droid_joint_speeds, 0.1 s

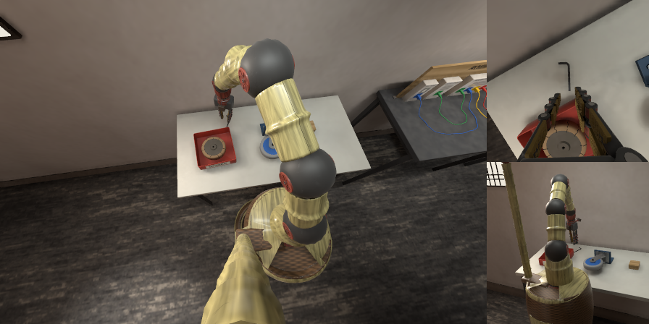R joints -25 30 24 84 0 36 -138, 630 278 930, 9 4 -99, -30 -95 -7, 32. Torso joints 266. Camera 37 195 1731, 36 -1 -93, -3 -100 0

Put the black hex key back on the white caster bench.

[-0.02, -0.89, 0.21, 0.72, -0.09, -0.94, 0.12, 0.76, 0.000]
